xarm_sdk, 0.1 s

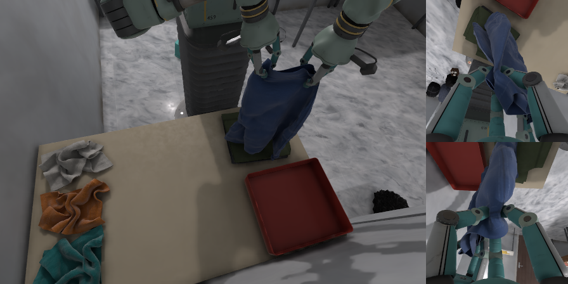R 511 -6 473, 23 34 -91, -82 58 1, 7, tips 0 -20 143, 10 -2 146, -4 -2 146. L 576 94 473, -3 -5 -100, 82 -58 1, 2, tips 0 10 147, 6 -5 148, -7 -4 148. Base. Camera 885 -288 897, -41 16 -90, 28 96 5
right.set_servo_cartesian([510.7, -5.6, 473.3, 179.5, 24.6, -125.5])
right.set_gripper_position(43)
right.move_thumb(0.0, -20.1, 143.4)
right.move_index(10.3, -1.6, 146.5)
right.move_middle(-3.9, -1.9, 146.3)
left.set_servo_cartesian([576.0, 94.1, 473.4, 179.7, 3.6, 54.8])
left.set_gripper_position(13)
left.move_thumb(0.0, 10.3, 147.5)
left.move_index(6.5, -5.2, 148.4)
left.move_middle(-7.4, -4.5, 147.7)
base.move(0.0, 0.0, 0.0)

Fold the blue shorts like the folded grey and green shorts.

right.set_servo_cartesian([496.9, -3.5, 483.6, 179.6, 23.2, -130.3])
right.set_gripper_position(160)
right.move_thumb(0.0, -2.0, 134.0)
right.move_index(-25.2, -14.3, 117.8)
right.move_middle(28.9, -16.5, 116.0)
left.set_servo_cartesian([571.8, 89.6, 485.1, 179.8, 4.2, 49.8])
left.set_gripper_position(229)
left.move_thumb(0.0, -18.5, 128.0)
left.move_index(-28.4, 16.3, 115.8)
left.move_middle(26.1, 15.3, 117.3)
base.move(0.0, -0.1, 0.0)
